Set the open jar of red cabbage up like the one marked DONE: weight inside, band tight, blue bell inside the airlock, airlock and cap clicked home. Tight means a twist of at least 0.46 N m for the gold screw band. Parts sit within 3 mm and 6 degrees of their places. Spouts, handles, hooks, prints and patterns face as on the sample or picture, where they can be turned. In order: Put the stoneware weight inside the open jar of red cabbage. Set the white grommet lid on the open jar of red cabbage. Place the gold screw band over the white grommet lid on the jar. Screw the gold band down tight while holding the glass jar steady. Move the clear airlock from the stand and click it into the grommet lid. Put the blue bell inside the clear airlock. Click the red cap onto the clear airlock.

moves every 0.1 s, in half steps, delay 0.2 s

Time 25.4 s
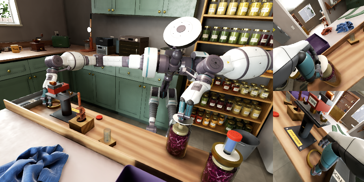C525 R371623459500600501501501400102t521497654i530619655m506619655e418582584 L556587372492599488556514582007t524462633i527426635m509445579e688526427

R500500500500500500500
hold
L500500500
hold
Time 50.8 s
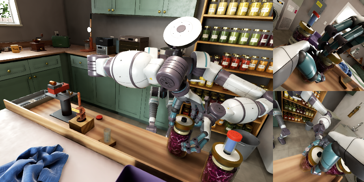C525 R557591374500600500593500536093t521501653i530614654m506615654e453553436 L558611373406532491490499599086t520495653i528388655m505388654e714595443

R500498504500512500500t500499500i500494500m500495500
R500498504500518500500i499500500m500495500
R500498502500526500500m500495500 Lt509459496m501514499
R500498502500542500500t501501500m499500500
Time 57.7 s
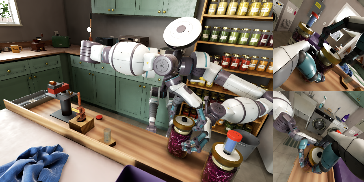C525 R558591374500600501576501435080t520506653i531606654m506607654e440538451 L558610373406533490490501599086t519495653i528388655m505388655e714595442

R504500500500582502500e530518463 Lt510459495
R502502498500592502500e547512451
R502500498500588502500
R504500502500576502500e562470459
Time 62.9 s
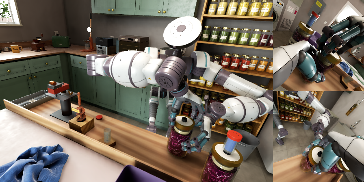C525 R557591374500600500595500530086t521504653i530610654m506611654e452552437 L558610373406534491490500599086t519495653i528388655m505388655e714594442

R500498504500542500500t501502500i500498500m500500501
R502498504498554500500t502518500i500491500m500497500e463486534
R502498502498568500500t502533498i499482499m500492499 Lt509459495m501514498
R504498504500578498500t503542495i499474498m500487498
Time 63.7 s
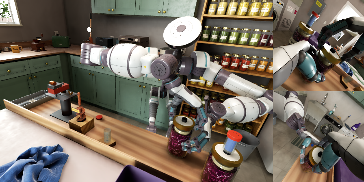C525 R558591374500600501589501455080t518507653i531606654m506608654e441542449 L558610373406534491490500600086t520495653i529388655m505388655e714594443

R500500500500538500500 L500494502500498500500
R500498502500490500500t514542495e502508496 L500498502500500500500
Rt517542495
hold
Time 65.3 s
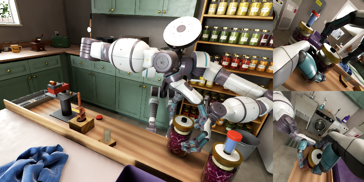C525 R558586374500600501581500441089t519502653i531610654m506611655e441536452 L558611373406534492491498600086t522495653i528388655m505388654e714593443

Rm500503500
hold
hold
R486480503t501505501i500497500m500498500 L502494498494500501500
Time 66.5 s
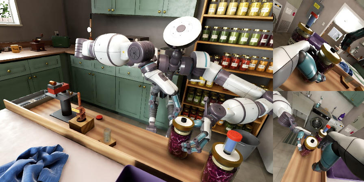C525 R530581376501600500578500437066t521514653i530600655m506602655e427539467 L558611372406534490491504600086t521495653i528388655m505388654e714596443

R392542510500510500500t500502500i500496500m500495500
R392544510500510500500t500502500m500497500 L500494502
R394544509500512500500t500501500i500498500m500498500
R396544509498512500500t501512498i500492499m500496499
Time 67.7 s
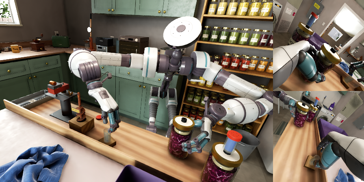C525 R475606381502600498565498424046t521525653i530591654m506591655e409558502 L559611372406534490491504600086t520495653i528388655m505388654e714596443

hold
L500496504504500502500
L501498506508500503500
L501498506
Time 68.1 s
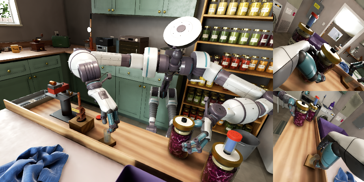C525 R475607380501600498565498424046t521525653i530591654m506591655e409558503 L559611372406534490491504600086t520495653i528388655m505388654e714596443

hold
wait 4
L500492504
hold
hold
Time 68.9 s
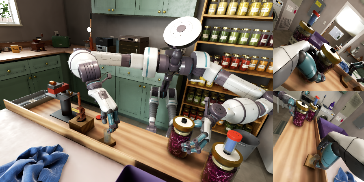C525 R475607380501600499565498424046t521525653i530591654m506591655e409558503 L559612373406533491491500600086t520495653i528388655m505388654e714596443

hold
R498512500 L500504502502500500500t505469498i501521500m501510499
R496526498 L500508504504500500500t502490501i500507501m500504500
R496534498 L500510504t500501500i500499500m500499500
R498532498 L502510502
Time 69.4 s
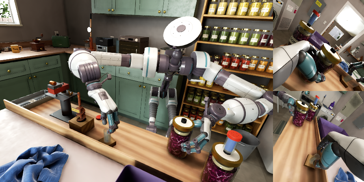C525 R475608380501600499565498424046t521525653i530591654m506591655e409558503 L558613373406533492491499600087t520495653i529388655m505388654e714596443

R500526500 L502514502t501500500i500499500m500499500
R500520500 L500514500i500499500m500499500
R500510500 Lt499502500i500497500m500497500
Lt500507500i500494500m500493500
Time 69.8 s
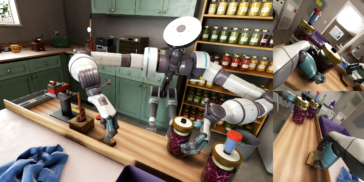C525 R475614380501600499565498424046t521525653i530591654m506591655e409559503 L559614374406533492491499600091t521498653i529386655m505386654e714597444

L500502500t500511500i501491500m501491500
Lt501508500i501492500m501493500
Lt501502500i501497500m501497500
Li500501500m500501500
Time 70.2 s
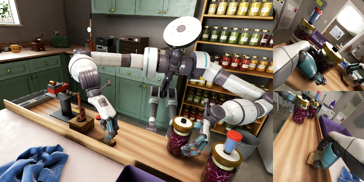C525 R474615380501600498565498424046t521525653i530591654m506591655e409559503 L559615374406533492491498600108t521507653i529378655m505378655e714598444

R500500498 Li500502500m500501500
L500500498
R500502498
hold
hold
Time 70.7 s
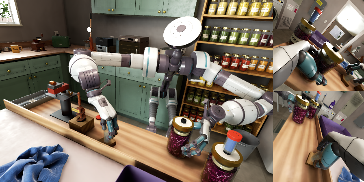C525 R475615380501600498565498424046t521525653i530591654m506591655e409559502 L559615373406533492491498600109t521507653i530378655m506377655e714598444

hold
Lt500496500i500503500m500503500
Lt500495500i500505500m500505500
Lt500495500m500505500
Lt500495500i500504500m500505500
Lt500495500i500504500m500505500
Lt500495500i500504500m500505500
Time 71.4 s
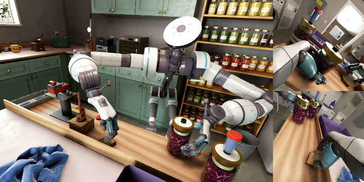C525 R474616380501600498565498424046t521525653i530591654m506591655e409559502 L559615373406533492491498600099t522502653i529382655m506382655e714598444

Lt499500500i500504500m500505500
Lt500501500i500504500m500505500
Li500504500m500499500
Lt500492501m500501500
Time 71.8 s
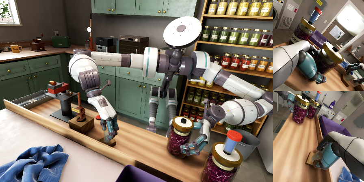C525 R474615380501600498565498424046t521525653i530591654m506591655e409559502 L559615374406533492491498600091t521499653i529387655m506387655e714598444

Lt500478501i500510501m500505500
Lt501466499i500518500m500511499
Lt502464498i500521500m500512499
Li500522499
hold
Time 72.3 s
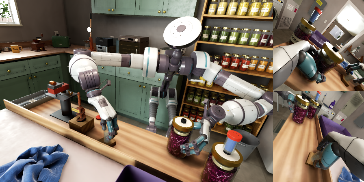C525 R474615380501600498565498424046t521525653i530591654m506591655e409559502 L559615374406533492491498600087t521496654i530389655m506388655e714598444

hold
L500494500
L500490500e504488498
L500484500e502484496
L502480500e502484498
L500482502
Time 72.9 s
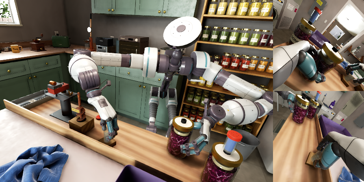C525 R474616380501600499565498424046t521525653i530591654m506591655e409559502 L559614373406533492491498600087t520496654i529389655m505388655e714597443

Lt508466498m501513499
hold
hold
hold
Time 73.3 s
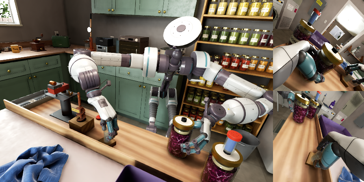C525 R474616380501600498565498424046t521525653i530591654m506591655e409559502 L558613373406533492491498600087t517496653i529389655m505388655e714595443

Lt509466498
L502492502500500502500
R500498502
L502494502
Lt509466498
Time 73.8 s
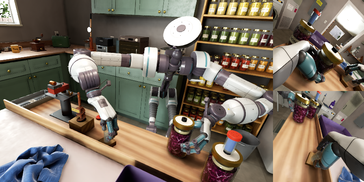C525 R474616380501600499565498424046t521525653i530591654m506591655e409559502 L558613373406532492491498600087t518496654i529389655m505388655e714595443

L502490502
hold
hold
hold
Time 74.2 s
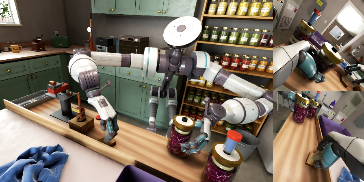C525 R474616380501600499565498424046t521525653i530591654m506591655e409559502 L559612373406532492491498600087t519496654i529389655m505388655e714595443

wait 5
Lt509465498i500521500m500512499
hold
hold
hold
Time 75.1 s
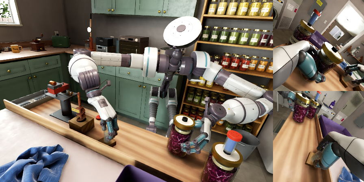C525 R474616380501600499565498424046t521525653i530591654m506591655e409559502 L559612373406532492491498600087t520496654i529389655m505388655e714595443

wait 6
Lt507466497
hold
hold
hold
L502494502502500500500
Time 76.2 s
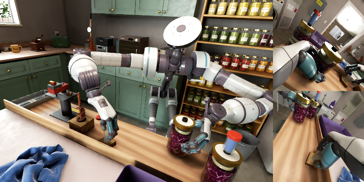C525 R474616380501600499565498424046t521525653i530591654m506591655e409559502 L559612373406532492491498600087t521495654i528389655m504388655e714595443

L503496506506500497500
L503498508508500497500
Lt506467497
hold
hold
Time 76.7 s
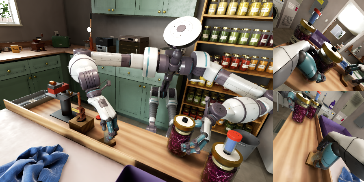C525 R474616380501600499565498424046t521525653i530591654m506591655e409559502 L559612374406534493491494599087t521495654i528388655m504388655e715593443

hold
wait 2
L500492504
Lt505467498m502512498
hold
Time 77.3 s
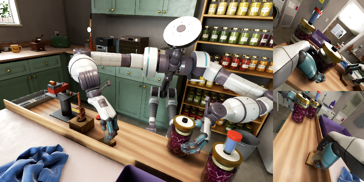C525 R474616380501600499565498424046t521525653i530591654m506591655e409559502 L559613374406534493491494599087t521495653i528388655m504388655e715593443

hold
Rt500504500i500497500m500496500
Rt500506500i500496500m500495500
Ri500496500m500494500
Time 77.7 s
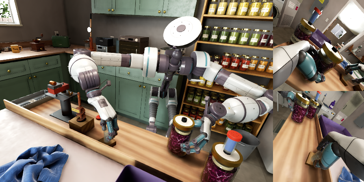C525 R474616380501600499565498424046t521525653i530591654m506591655e409559502 L559613374406534493491494599087t519495653i528389655m505387654e715593443

Rt500505500i500496500m500495500
Rt500504500i500496500m500495500
Rt500505500i500496500m500494500
Rt500505500i500496500m500494500
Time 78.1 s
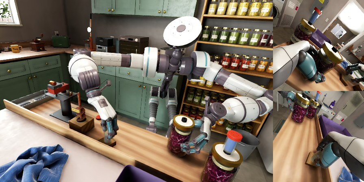C525 R474616380501600499565498424033t522532653i530586654m506584655e409559502 L559613374406534493491494599087t519495653i528389655m505388654e715593443

Rt500500499i500496500m500499499
Rt500499499i500496500m500500499
Rt500506499i500499500m500497499 Lt508467498m501513499
Rt501516497i500495499m500494499
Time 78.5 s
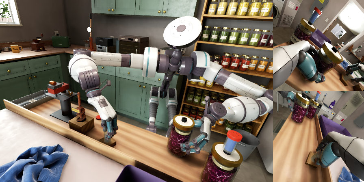C525 R474616380501600499565498424028t522533654i530582655m506581655e409559502 L559613374406534493491494599087t519495653i528389655m505388654e715593443

Rt501521495i500492497m500493498
Rt501518495i500490497m501492497
Rm501492497
hold
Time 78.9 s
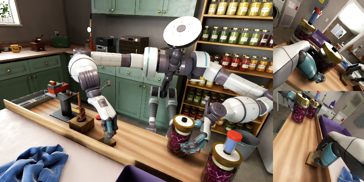C525 R474616380501600499565498424025t522536653i530582654m505580655e409559502 L559613374406534493491494599087t520495653i528389655m505388655e715593443

hold
hold
hold
R500496504
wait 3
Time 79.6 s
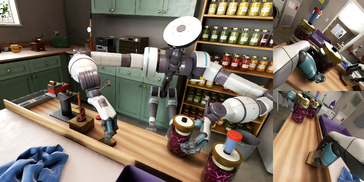C525 R474615380501600499565498424025t522536653i530582654m506580655e409559502 L559613374406534493491494599087t520495653i528389655m505388655e715593443

L504494496492500499500
L503494492484500498500
L503494494486500498500
hold
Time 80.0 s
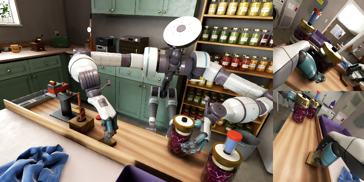C525 R474615380501600498565498424025t522536653i530582654m506580655e409559503 L559612373406534492491498600087t520495653i528389655m505388655e715594443

L500492502
hold
hold
hold
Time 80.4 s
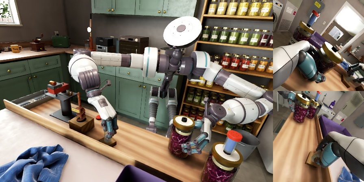C525 R474615380501600499565498424025t522536653i530582654m506580655e409559503 L559613373407535491491502600087t520495653i528389655m505388655e714596443

hold
L500496502
hold
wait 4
Rt500516496m500491496 L502494502
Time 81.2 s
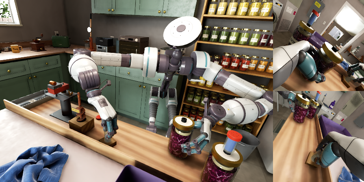C525 R474615380501600499565498424025t522536653i530582654m506580655e409559503 L559613373407535491491502600087t520495653i528389655m505388655e714596443

hold
hold
hold
hold
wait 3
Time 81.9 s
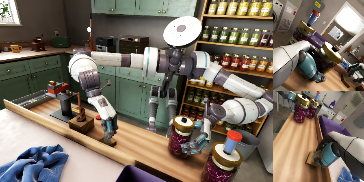C525 R474615380501600499565498424025t522535653i530581654m505579654e409559503 L559613373407535491491502600087t520495653i528389655m505388655e714596443

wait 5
L502494502502500500500
hold
hold
L500494502
hold
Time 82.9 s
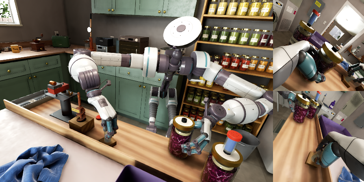C525 R474615380501600499565498424025t522535653i530581654m505579654e409559503 L559613373407535491491501600087t520495653i528389655m505388655e714596443

hold
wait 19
L502494504500500502500
L501496506504500502500
L501500506508500501500
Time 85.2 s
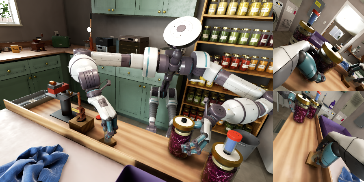C525 R474615380501600499565498424025t522535653i530581654m505579654e409559503 L559613373407535491491501600087t520495653i528389655m505388655e714596443

L501498506506500501500e500488496
Le502492498
hold
hold
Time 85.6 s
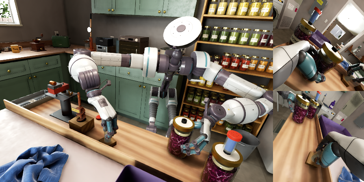C525 R474615380501600499565498424025t522535653i530581654m505579654e409559503 L559614373406534492491497600087t520495653i528389655m505388655e714595443

L502490498494500501500
L499490494488500501500
L500490496
hold
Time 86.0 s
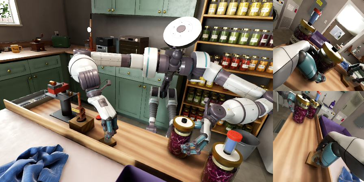C525 R474615380501600498565498424025t522535653i530581654m505579654e409559503 L559613373406534491491499600087t520495653i528389655m505388655e714595443

L502492502498500502500
hold
hold
hold
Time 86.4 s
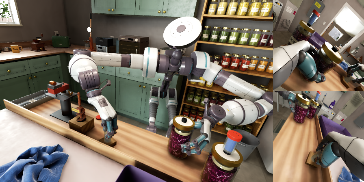C525 R474615380501600499565498424025t522535653i530581654m505579654e409559503 L559613372406533491491502600087t520495653i528389655m505388655e714597444

L500494502
hold
hold
hold
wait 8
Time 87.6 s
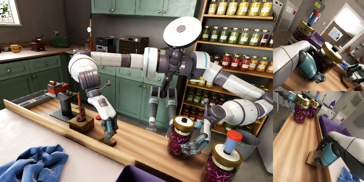C525 R474615380501600499565498424025t522535653i530581654m505579654e409559503 L559613372406532491491502600087t520495653i528389655m505388655e714598444

hold
hold
hold
hold
Rt499516496i499490497m501491497
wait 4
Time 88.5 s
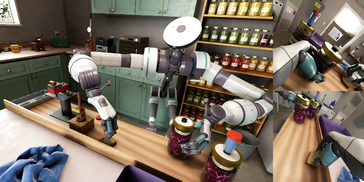C525 R474615380501600499565498424025t521535653i530581654m505579654e409559503 L559613372406532491491502600087t520495653i528389655m505388655e714598444

hold
hold
hold
L502494502502500500500
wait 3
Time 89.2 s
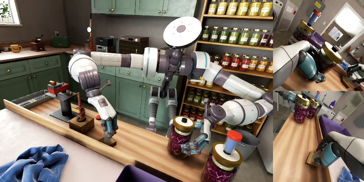C525 R474615380501600499565498424025t521535653i530581654m505579654e409559503 L559613372406533491491501600087t520495653i528389655m505388655e714598444

hold
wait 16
L500494502
L500496504504502500500
L501498508508502499500
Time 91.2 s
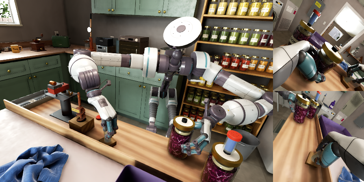C525 R474615380501600499565498424025t521535653i530581654m505579654e409559503 L559613372406533491491501600087t520495653i528389655m505388655e714597444

L503496506506500499500
hold
L502494502
hold
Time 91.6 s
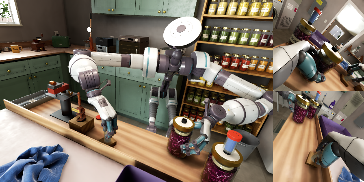C525 R474615380501600499565498424025t521535653i530581654m505579654e409559503 L559614373406533493491497600087t520495653i528389655m505388655e714596443

hold
L502490498496500496500
L504488496491500495500
L504488498492500497500
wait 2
